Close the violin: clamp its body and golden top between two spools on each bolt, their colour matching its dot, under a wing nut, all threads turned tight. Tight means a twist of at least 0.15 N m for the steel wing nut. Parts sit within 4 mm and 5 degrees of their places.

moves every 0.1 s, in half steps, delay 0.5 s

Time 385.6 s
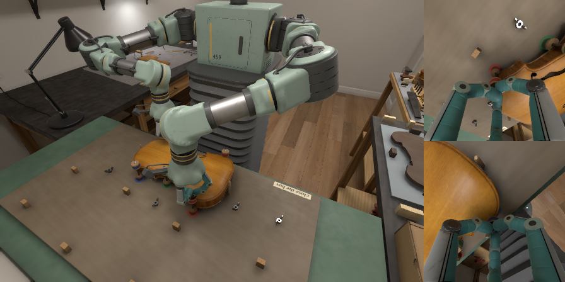C538 R456621413501600501530499595008t500488630i511500631m489508632e397556450 L484621341501600500433501574006t500511632i496501620m482496634e550539354

hold
Lt500491492m528508479
hold
hold
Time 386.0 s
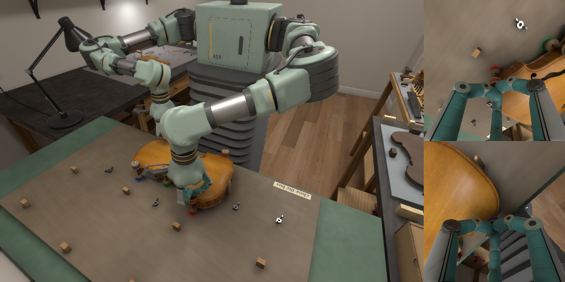C538 R456621413501600501530499595008t500488630i511500631m489508632e397556450 L484621341501600500432500574006t500511632i496501620m482496634e550539354

hold
hold
hold
R504496502498490501500t500505497i485504492m511486488 L507498500499484503500t500494496m518506489
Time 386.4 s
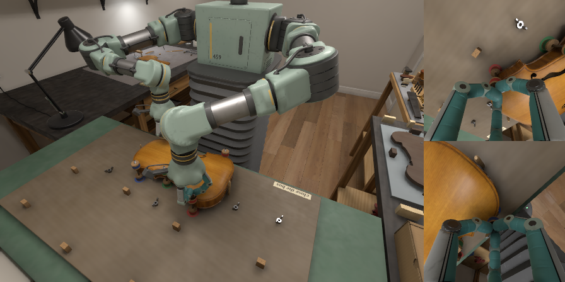C538 R456621413501600501530499595008t500488630i511500631m489508632e397556450 L484621341501600500432500574006t500511632i496501620m482496634e550539354

R504496502499480503500t500501500i497501499m502497499 L507498500499472503500t500499499i500500501m504501498
R504496502499484503500t500499500i501501500m499501500 L507498500499476503500t500501500i501499500m499500500
R504496502499494503500t500497500i503501500m498502500 L505498501499490503500t500503499i502499500m497499500
R504496502500498500500t500496500i504502500m497502500 L504496502499496503500t500504499i504498500m496498500
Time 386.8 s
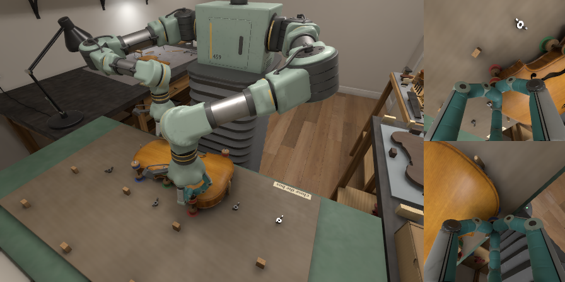C538 R456621413501600501530499595008t500488630i511500631m489508632e397556450 L484621341501600500432500573006t500511632i496501620m482496634e550539354

R501496502500496500500t500493500i507506500m494503500 L502496503500494500500t500506500i510495503m495496500
R501492502500494500500t500487502i514512501m489505500 L503492505500494500500t500515501i521489508m491491499
R499488503t500497501i508509501m497501500 L503486505t500508501i513493509m501496499
R501474502t500495501i510511501m495502500 L502474503t500512501i515492508m499495499
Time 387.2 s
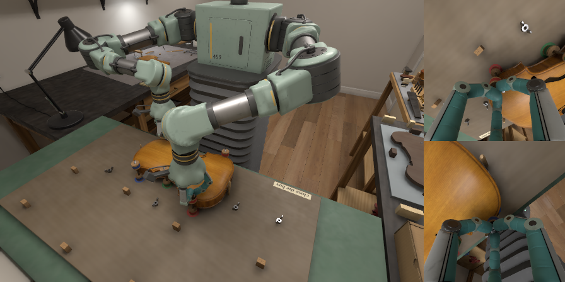C538 R457621413500600500523500597010t500487631i512500631m488508633e397555449 L484621341500600500424500566007t500512632i496501621m482496634e551540354

R500460500500496500500i501505500 L503460501500498500500t500503500i509495505m502498500
R492450495500486500500i499502500 L512450500500490500500t500501500i508496503m501498500
R480448489500468500500i497500500 L522448498500478500500
R457460474500440500500 L547460498500454500500t500498500
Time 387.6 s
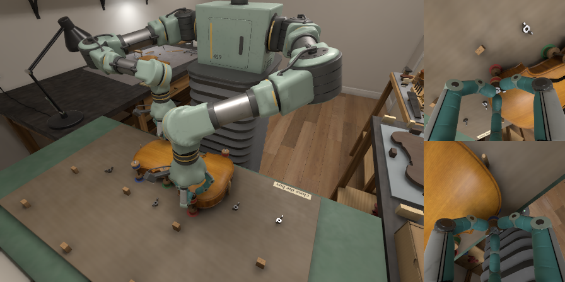C538 R457621413500600500521500598029t500478632i521507632m481512632e397554449 L484621341499600500423500564023t500522632i509495625m475490633e551540354

R432476459500412500500 L571476495500432500500i501499501
R407488445500390500500 L599490490501414502500
R391494434500380500500e486440524 L616496488501404502500
R381502428498376501500e491450517 L627498488501400502500
